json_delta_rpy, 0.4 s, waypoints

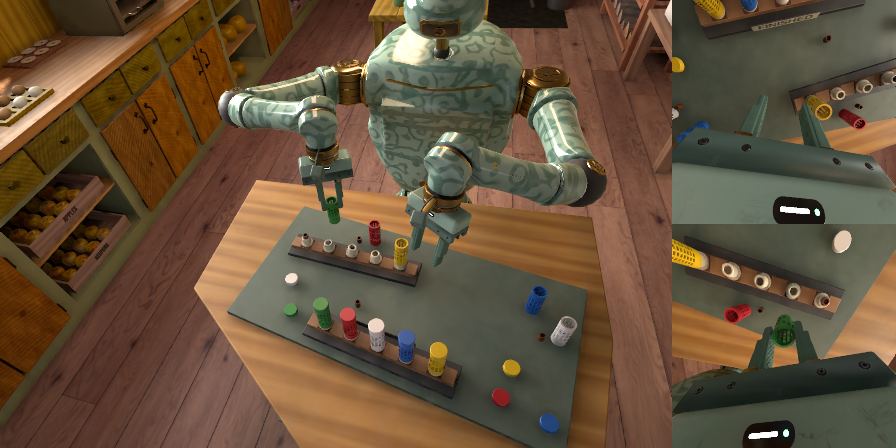R 471 -188 141, 16 8 -98, 43 -90 0, 27. L 577 45 156, 18 -12 -98, -56 -83 0, 45. Base. Camera 1092 89 808, -62 -27 -74, -29 95 -11

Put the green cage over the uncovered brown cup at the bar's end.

{"right": {"position": {"x": 40.9, "y": -53.9, "z": 2.2}, "rotation": {"roll": 0.0, "pitch": 0.0, "yaw": -1.3}, "grip": 0.23}, "left": {"position": {"x": 58.7, "y": 81.4, "z": -33.6}, "rotation": {"roll": -1.7, "pitch": -2.6, "yaw": 17.7}}, "base": {"forward": -0.1, "left": -0.1, "turn_left": 0.0}}
